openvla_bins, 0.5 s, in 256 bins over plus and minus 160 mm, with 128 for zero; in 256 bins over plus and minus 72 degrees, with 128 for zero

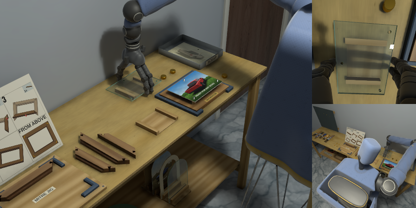R -97 -91 2313, 1 83 55, 79 33 -51, 148, tips 0 -87 177, 15 83 178, -15 83 178. Base. Camera 1253, 0 -83 -56

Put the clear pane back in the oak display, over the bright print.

128 122 124 128 128 128 217 128 137 130 128 120 130 128 119 130 128 128 128
